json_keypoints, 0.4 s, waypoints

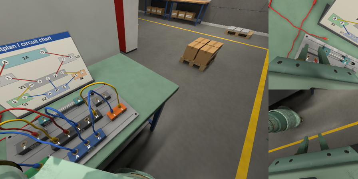R 331 -397 178, 1 1 -100, 75 -66 0, 34. L 181 583 166, 12 17 -98, 93 -36 5, 34. Base. Head 12 47. Camera 142 17 498, 66 14 -74, 21 -98 0
{"right": {"points": [330.4, -398.3, 297.9, 311.0, -379.6, 177.9, 351.1, -415.2, 177.8]}, "left": {"points": [166.6, 562.5, 283.2, 205.6, 573.3, 167.1, 155.6, 592.3, 164.4]}, "base": [0.0, 0.0, 0.000], "head": [0.210, 0.826]}

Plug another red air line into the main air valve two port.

{"right": {"points": [331.0, -397.4, 297.9, 311.2, -379.3, 177.9, 351.3, -414.9, 177.9]}, "left": {"points": [178.4, 619.2, 269.5, 232.4, 667.9, 170.4, 180.5, 677.2, 161.1]}, "base": [0.0, -0.1, -0.001], "head": [0.208, 0.826]}
